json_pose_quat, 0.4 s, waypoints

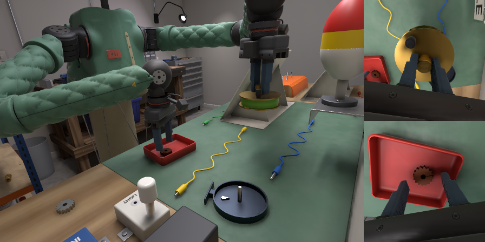R 676 -172 894, 0 0 -100, 40 -92 0, 55. L 903 -18 1059, 0 0 -100, 95 -32 0, 23. Base. Camera 1154 -508 1174, -71 62 -34, 67 73 -8
{"right": {"position": [0.676, -0.172, 0.894], "rotation": [0.002, -0.979, -0.205, -0.002], "gripper": 0.055}, "left": {"position": [0.903, -0.018, 1.059], "rotation": [0.002, -0.811, -0.585, 0.000], "gripper": 0.023}, "base": [0.000, 0.000, 0.000]}

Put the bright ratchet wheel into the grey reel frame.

{"right": {"position": [0.679, -0.247, 0.928]}, "left": {"position": [0.902, -0.018, 1.060], "gripper": 0.000}}
